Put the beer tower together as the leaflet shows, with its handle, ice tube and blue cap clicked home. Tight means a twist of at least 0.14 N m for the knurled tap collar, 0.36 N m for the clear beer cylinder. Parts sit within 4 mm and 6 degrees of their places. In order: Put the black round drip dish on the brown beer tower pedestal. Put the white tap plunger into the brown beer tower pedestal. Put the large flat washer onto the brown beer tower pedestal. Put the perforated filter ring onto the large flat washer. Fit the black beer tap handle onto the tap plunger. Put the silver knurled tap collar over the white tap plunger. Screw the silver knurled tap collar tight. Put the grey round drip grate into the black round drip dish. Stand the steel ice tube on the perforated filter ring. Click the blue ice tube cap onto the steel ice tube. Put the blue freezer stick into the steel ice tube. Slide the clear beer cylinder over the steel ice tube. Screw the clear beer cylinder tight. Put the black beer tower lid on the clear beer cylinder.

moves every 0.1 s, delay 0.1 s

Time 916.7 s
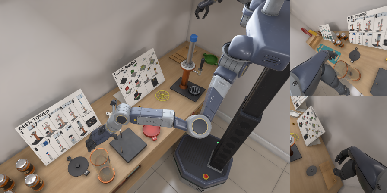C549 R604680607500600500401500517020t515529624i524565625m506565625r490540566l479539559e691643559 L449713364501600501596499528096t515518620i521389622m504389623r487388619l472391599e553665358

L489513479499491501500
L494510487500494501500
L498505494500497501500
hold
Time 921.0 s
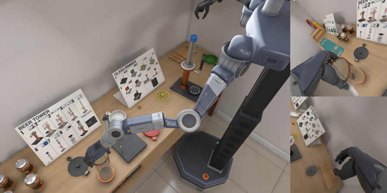C549 R604680607500600500401500517020t515529624i524565625m506565625r490540566l479539559e691643559 L443729355500600500592500539085t516507625i521407625m504406625r487411622l472411609e546666365

L510461512500509500500t498464502m501515499r501505500
L516460520500514500500
L522462527500516500500
L525464532501516500500e516497486
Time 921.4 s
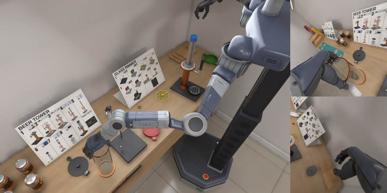C549 R604680606500600500401500517020t515529624i524565625m506565625r490540566l479539559e691643559 L447713360500600499596501527086t515507625i521407625m504406625r487411622l472411609e551664359

L527467535501515499500e514496488
L527469537500515499500e511496491
L527471538500515500500e508496493
L526471539501514500500e506496494
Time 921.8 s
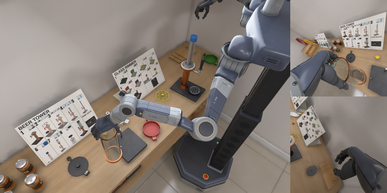C549 R604680607500600500401500517020t515529624i524565625m506565625r490540566l479539559e691643559 L458699375500600499600501504086t515507625i521407625m504406625r487411622l472411609e558663353

L526471539501514499500e501494496
L526471539500514499500t499465502i499522500e499492496
L526472539500514499500e495491498
L525471539501514500500e493491499
